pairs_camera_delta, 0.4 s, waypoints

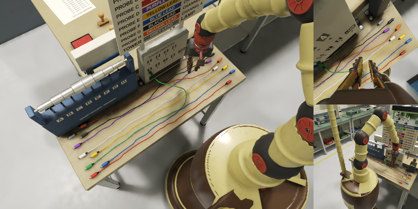R 167 -171 994, -3 36 93, 100 3 2, 19. Camera 986, 2 -40 -92

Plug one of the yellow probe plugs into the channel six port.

position x=+105 y=-27 z=+33 rotation rx=+0.1 ry=+10.3 rz=+22.3
